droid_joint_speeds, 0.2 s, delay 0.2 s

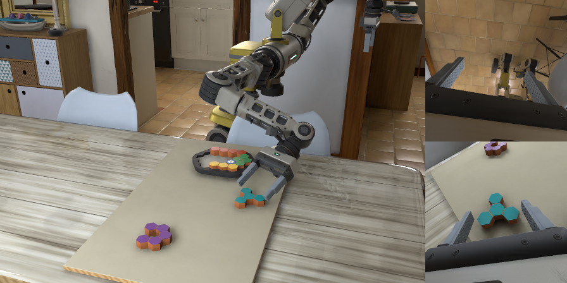R joints 66 98 -86 101 -144 102 121, 226 -695 49, -36 -80 -48, -91 41 0, 88. L joints -15 132 39 108 134 -92 39, 352 265 249, 0 0 -100, 0 -100 0, 110. Torso joints 234. Base. Camera 583 -1682 645, -40 82 -40, 90 43 -1

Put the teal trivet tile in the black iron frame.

[0.17, 0.66, 0.15, 0.26, 0.64, -0.94, -0.93, 0.59, -0.01, 0.01, 0.00, 0.00, 0.00, 0.00, 0.00, 0.00, 0.000, 0.000, 0.000, 0.00]
